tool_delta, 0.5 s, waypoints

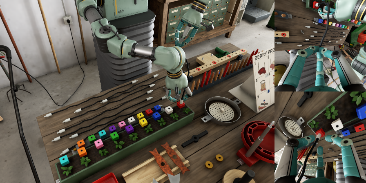R 190 650 634, 27 96 11, -80 16 58, 35, tips 0 -26 146, 22 12 146, -22 13 146. L 189 474 795, -40 88 -24, -22 -35 -91, 0, tips 0 3 147, 8 -5 148, -6 -5 148. Base. Camera 802, 0 70 72, 100 0 0

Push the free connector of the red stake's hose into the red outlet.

R547568416493495510502t500500500i501501500m499501500 L495505503500499479540t500473480i466520469m532520469 B500500500
